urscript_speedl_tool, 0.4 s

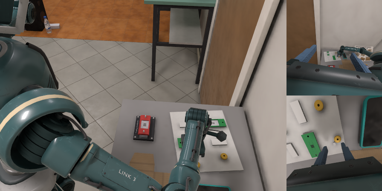R 181 808 511, 8 100 0, 3 0 -100, 44. L -259 267 795, 94 23 -25, -26 5 -96, 110. Base. Camera 864, 0 70 71, 100 0 0

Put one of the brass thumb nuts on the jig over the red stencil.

speedl(in_tool([0.030, 0.026, 0.023, -0.02, -0.14, 0.24]), a=5) # right
rq_move(153) # right
speedl(in_tool([0.000, 0.000, 0.000, 0.00, 0.00, 0.00]), a=5) # left
rq_move(0) # left
set_base([0.000, 0.000, 0.000])
